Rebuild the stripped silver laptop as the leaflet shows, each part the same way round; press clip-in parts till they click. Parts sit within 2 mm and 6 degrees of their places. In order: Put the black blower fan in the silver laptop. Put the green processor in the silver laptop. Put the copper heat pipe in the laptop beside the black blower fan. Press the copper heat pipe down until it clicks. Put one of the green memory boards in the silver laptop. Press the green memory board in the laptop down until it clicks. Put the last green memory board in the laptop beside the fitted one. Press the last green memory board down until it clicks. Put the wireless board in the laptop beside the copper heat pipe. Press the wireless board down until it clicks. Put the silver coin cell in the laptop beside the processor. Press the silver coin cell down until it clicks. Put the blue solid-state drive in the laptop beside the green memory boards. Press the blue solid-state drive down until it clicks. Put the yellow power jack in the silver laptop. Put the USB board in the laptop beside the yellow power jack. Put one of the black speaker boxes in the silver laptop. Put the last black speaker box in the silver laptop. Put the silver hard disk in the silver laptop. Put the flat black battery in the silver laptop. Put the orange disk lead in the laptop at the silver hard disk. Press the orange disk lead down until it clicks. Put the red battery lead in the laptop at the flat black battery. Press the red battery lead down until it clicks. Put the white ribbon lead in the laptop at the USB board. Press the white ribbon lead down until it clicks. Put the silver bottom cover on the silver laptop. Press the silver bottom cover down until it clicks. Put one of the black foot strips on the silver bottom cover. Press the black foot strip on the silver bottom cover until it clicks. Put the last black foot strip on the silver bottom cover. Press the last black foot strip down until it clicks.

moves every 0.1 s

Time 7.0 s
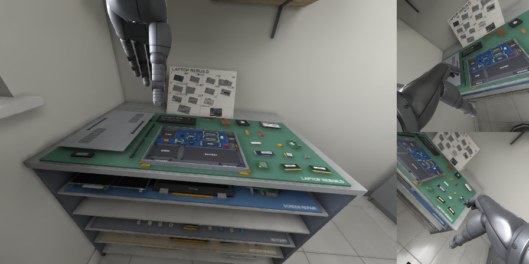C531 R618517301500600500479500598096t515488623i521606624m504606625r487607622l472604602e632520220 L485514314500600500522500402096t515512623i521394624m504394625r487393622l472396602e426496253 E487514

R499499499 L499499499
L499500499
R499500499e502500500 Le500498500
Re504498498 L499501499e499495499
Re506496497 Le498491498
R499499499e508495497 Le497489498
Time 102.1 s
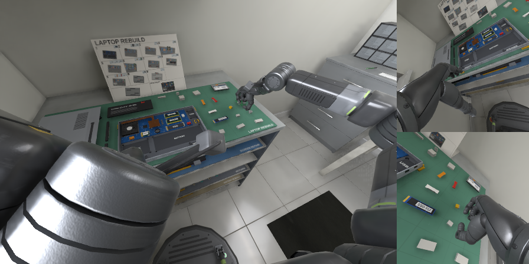C548 R558597381499600502464498593014t517527607i517567607m506543574r490540566l479539560e616546295 L476570278500600500559500419096t515512623i521394624m504394625r487393622l472396602e420493269 E489541

R546510512499499499500e507506493
R530516508
R515517504
R504512500
hold
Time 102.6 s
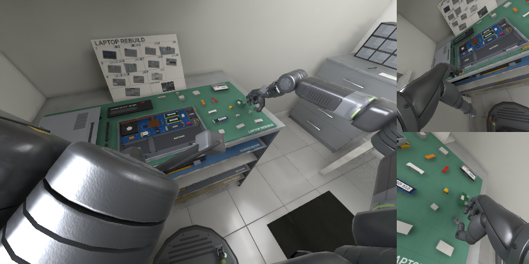C548 R574604386499600500463499593014t517527607i517567607m506543574r490540566l479539560e617549293 L476570278500600500559500419096t515512623i521394624m504394625r487393622l472396602e419493269 E489541

hold
hold
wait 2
R498498499
R497498499
hold
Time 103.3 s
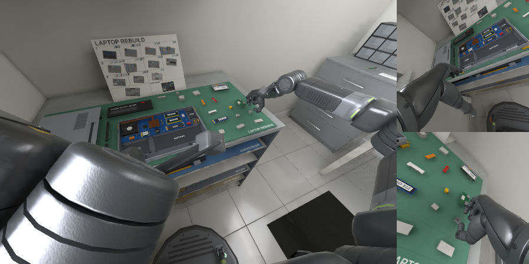C548 R574604386500600500463499593014t517527607i517567607m506543574r490540566l479539560e617549293 L476570278500600500559500419096t515512623i521394624m504394625r487393622l472396602e420493269 E489541

hold
hold
R499505499
R499511499499501500500
R499515499
R499512500
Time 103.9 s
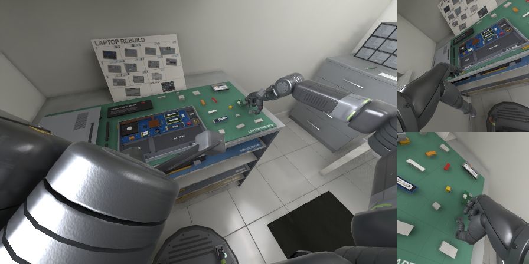C548 R574608386499600499464500593014t517527607i517567607m506543574r490540566l479539560e617550294 L476570278500600500559500419096t515512623i521394624m504394625r487393622l472396602e420493269 E489541

R499507499
hold
hold
R500498499
hold
Rt500505500i500495500
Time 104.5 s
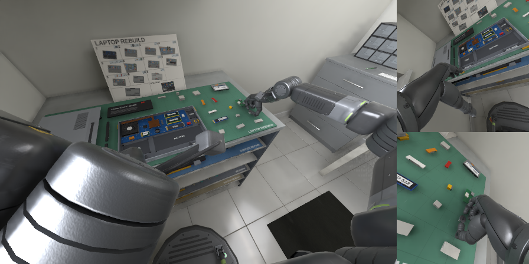C548 R574610386500600500464500593014t517527607i517567607m506543574r490540566l479539560e617551294 L476570278500600500559500419096t515512623i521394624m504394625r487393622l472396602e420493269 E489541

R499499499
hold
Ri500495500
Rt500497500
Rt500498499i500499499r500500499
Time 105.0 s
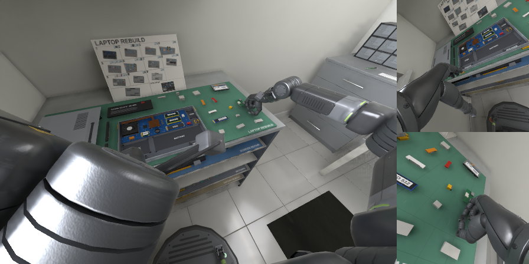C548 R574610386499600500464500593007t517531607i518562608m506543574r490540566l479539560e617551294 L476570278500600500559500419096t515512623i521394624m504394625r487393622l472396602e420493269 E489541

Rt501502498i501498498m500500497r500500497l501500497
hold
Rt500504499i500497499m500500497r500500497
Ri500496499m500500497r500500497l500500497
Rm500500497
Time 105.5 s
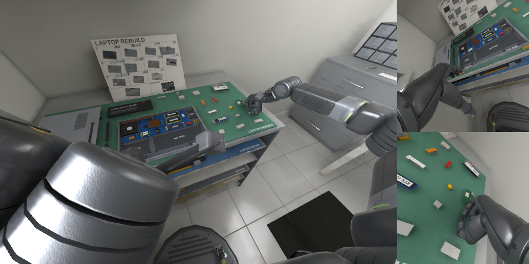C548 R574610386499600500464500593006t518531606i518562607m507543571r490540563l479539557e617551294 L476570278500600500559500419096t515512623i521394624m504394625r487393622l472396602e420493269 E489541

Rm500500497r500500497
Rm500500497r500500497l500501498
R500498499
R499492499m500500497r499501498
R497485498500499499500
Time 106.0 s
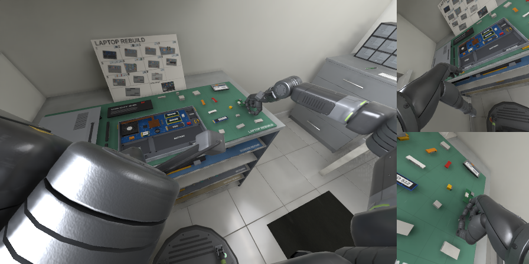C548 R574609386500600499464500593006t518531606i518561608m507544566r490540559l479540553e617551294 L476570278500600500559500419096t515512623i521394624m504394625r487393622l472396602e420493269 E489541

R486478495501494500500i501496498m500501498r500501499l500501499
R473477490501489500500
R459483485500484500500t500501499i501497499m500501500r500501500e494493506
R450490483500481500500t500500499m500500502r500501501l501500501e490494510
R445495482500479500500m500500503r500500502
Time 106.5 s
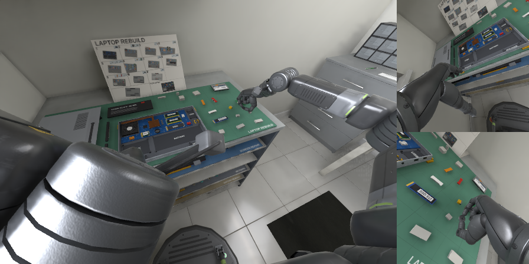C548 R559601382500600500446500584007t518531607i519561607m507545565r490542558l478541553e615548296 L476570278500600500559500419096t515512623i521394624m504394625r487393622l472396602e420493269 E489541

R444498481500478500500i500498499l500499502
R445499481500478500500t500501499
R445498480500479500500
R445498480500479500500e478500517
R444498480500479500500e475500518
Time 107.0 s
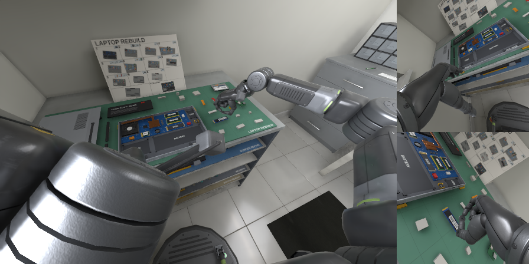C548 R532601373500600500419500559007t518531606i518561607m507544567r490541560l478540554e606549304 L476570278500600500559500419096t515512623i521394624m504394625r487393622l472396602e420493269 E489541

R445498481500479500500e472501519
R446498481500478501500e469504519
R446498482500479501500e467504518
R446498482500479501500e463504518
R446499481500479500500
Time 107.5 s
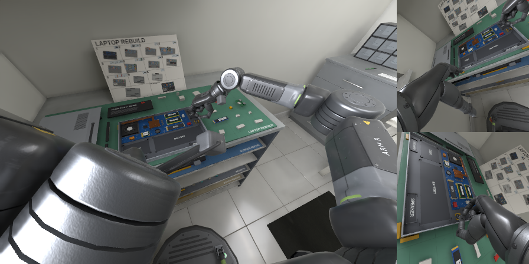C548 R505601364500600500403500526007t518531606i518561607m507544567r490541560l478540554e590550313 L477570278500600500559500419096t515512623i521394624m504394625r487393622l472396602e420493269 E489541

R445498481500478500500
R445498481500479500500
R445498480500479500500e450504511
R445498480500479500500e446503509
R447499481501479501500e445503506
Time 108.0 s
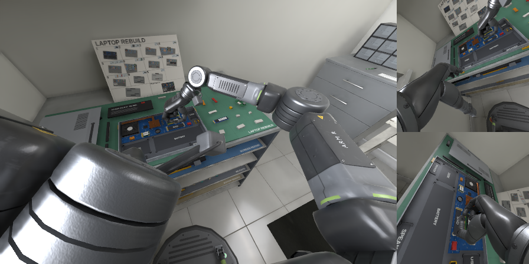C548 R478600355500600500401500489007t518531606i518561607m507544567r490541560l478540554e567553320 L477570278500600500559500419096t515512623i521394624m504394625r487393622l472396602e420493269 E489541

R451504483501481501500
R458508486500484501500t500503499i500497499
R473513490500490500500
R488514495500495500500i501496499m500500499r500501499l501501499
R498509498
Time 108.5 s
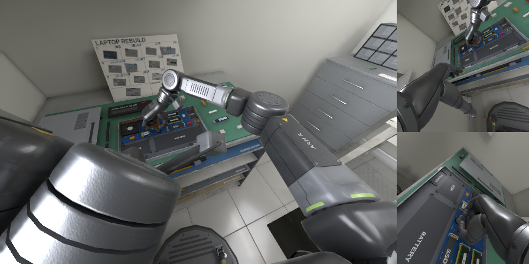C548 R461605349500600500406500466007t518531607i518561608m507544567r490541560l478540554e548557320 L477570278500600500559500419096t515512623i521394624m504394625r487393622l472396602e421493269 E489541

Ri501497499
Rt500502498i500497499m500500501
Rr499499501l500499501
hold
hold
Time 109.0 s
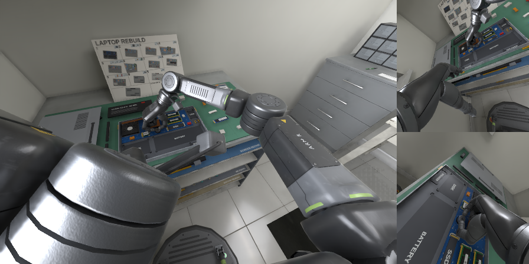C548 R460606349499600500406499466006t518531607i518561608m507544567r490541560l479540554e547557320 L477570278500600500559500419096t515512623i521394624m504394625r487393622l472396602e421493269 E489541

hold
R502500500
hold
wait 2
R500500499501499500500
R500501499
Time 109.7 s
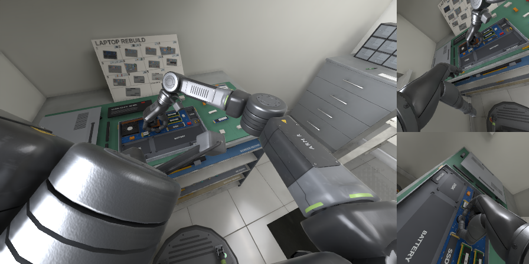C548 R461607350499600500406500465006t518531607i518561608m507544567r490541560l478540554e547558320 L477570278500600500559500419096t515512623i521394624m504394625r487393622l472396602e421493269 E489541

R500502499
R501502499
R501502499
R501501499
R501501499
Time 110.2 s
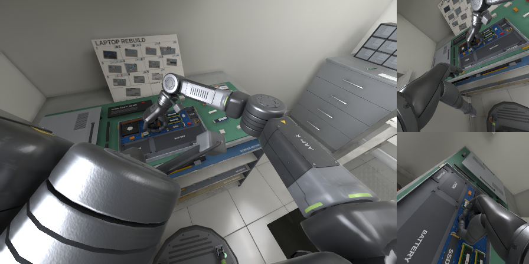C548 R461608350499600501406500465006t518532606i518561608m507544567r490541560l478540554e547558320 L477570278500600500559500419096t515512623i521394624m504394625r487393622l472396602e421493269 E489541

hold
hold
Rt500501499i501498499
R500501499500499499500t500500501i500499500
Rt500499500i500501500
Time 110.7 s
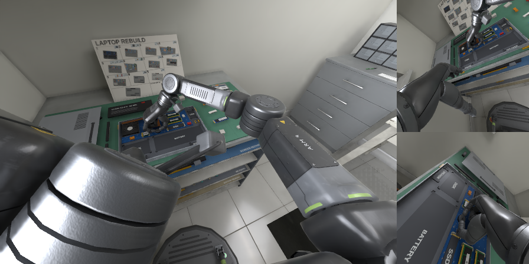C548 R461608350500600500407500464007t518531607i518561608m507544567r490541560l478540554e547558320 L477570278500600500559500419096t515512623i521394624m504394625r487393622l472396602e420493269 E489541

R501499499t500498500i499502500
R501496499500500500500t500497500i499503500
R500492499500500501500t500496500i499504501
R495490497499500504500i500505500m500500501r500500501l500500501
R491492495498500507500m500499504r500499503l500499502
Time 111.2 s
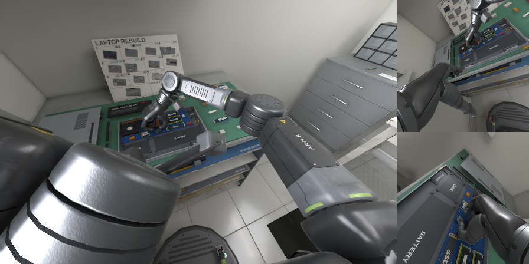C548 R459606349497600499407497464014t518527606i518566608m507544568r490541561l478540555e547558320 L477570278500600500559500419096t515512623i521394624m504394625r487393622l472396602e421493269 E489541

R490497494497500508500i500502500m500499505r500499504l501499503
R491501495497500507500m500499505r500499504
R494504497498500505500
R497506498r500500502l500500502e499503499
R500508499
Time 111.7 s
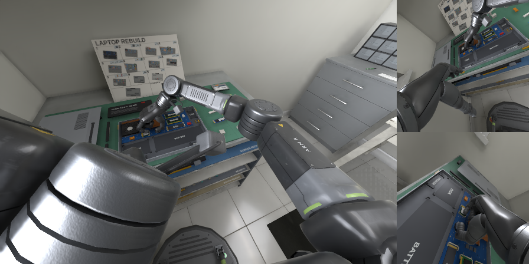C548 R456607348488599496407488464014t518527606i517568608m507543574r490540565l479539559e547562319 L477570278500600500559500419096t515512623i521394624m504394625r487393622l472396602e421493269 E489541

R501512499
R501516499
R500518499
R499518498t500498503
Rt500497504
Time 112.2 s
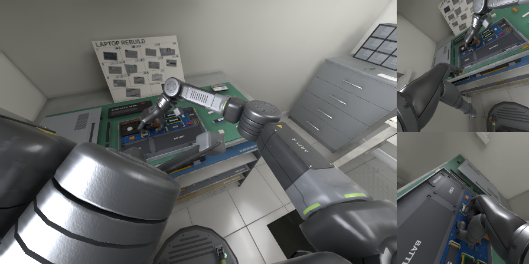C548 R455609349488599497407488465012t517529603i517568607m507543574r490540566l478539559e546563320 L476571278500600500559500419096t515512623i521394624m504394625r487393622l472396602e420493271 E489541

R499510498
R499502498t500496506
R499495498i500499501
R500488499t500496506
R501483499t500496504
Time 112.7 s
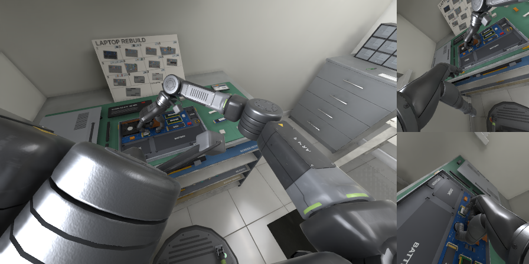C548 R456606348489599496407488464015t517525609i517567608m507543574r490540566l478539559e547561319 L477570278500600500559500419096t515512623i521394624m504394625r487393622l472396602e421493269 E489541

R501479499t500499500m500500501
R501482498t500502498i500501500
R501488498t500503497
R500494499
hold
